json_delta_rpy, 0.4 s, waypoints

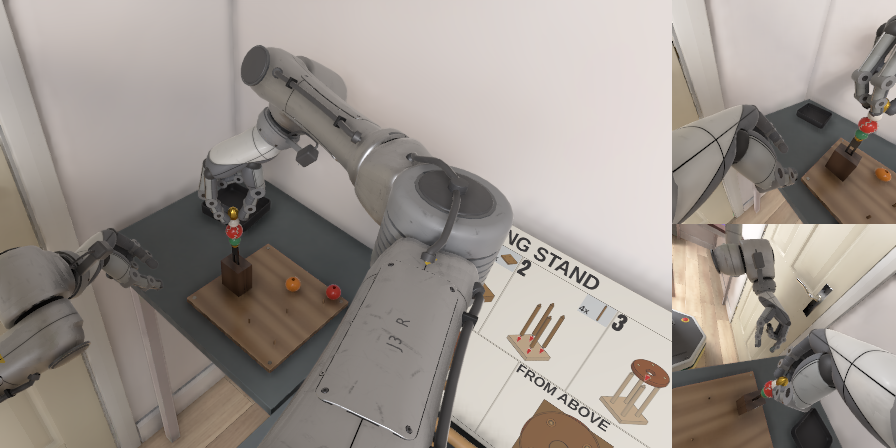R 678 54 184, 0 0 -100, -41 91 0, 11, tips 16 38 134, 26 64 135, 6 65 135, -11 47 60. L 585 153 90, 46 -48 -75, -72 -70 0, 15, tips 15 -29 135, 17 -72 135, 7 -47 80, -11 -44 71. Base. Camera 128 -263 737, 72 20 -67, 35 -93 10

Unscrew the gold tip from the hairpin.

{"right": {"position": {"x": -1.0, "y": -2.7, "z": -0.3}, "rotation": {"roll": 0.2, "pitch": -0.4, "yaw": -40.2}, "grip": 0.18, "thumb": {"thumb_x": -1.0, "thumb_y": -3.8, "thumb_z": 0.0}, "index": {"index_x": 0.0, "index_y": 4.1, "index_z": 0.0}, "middle": {"middle_x": 0.0, "middle_y": 3.5, "middle_z": 0.0}, "ring": {"ring_x": 0.0, "ring_y": -1.5, "ring_z": 3.0}}, "left": {"position": {"x": -0.3, "y": -1.0, "z": 0.5}, "rotation": {"roll": 0.1, "pitch": 0.0, "yaw": 0.0}, "thumb": {"thumb_x": 0.0, "thumb_y": -0.1, "thumb_z": 0.0}, "index": {"index_x": -0.2, "index_y": -0.4, "index_z": 0.1}, "middle": {"middle_x": -0.1, "middle_y": 0.1, "middle_z": 0.8}, "ring": {"ring_x": 0.0, "ring_y": 0.0, "ring_z": 0.1}}, "base": {"forward": 0.1, "left": 0.1, "turn_left": 0.0}}
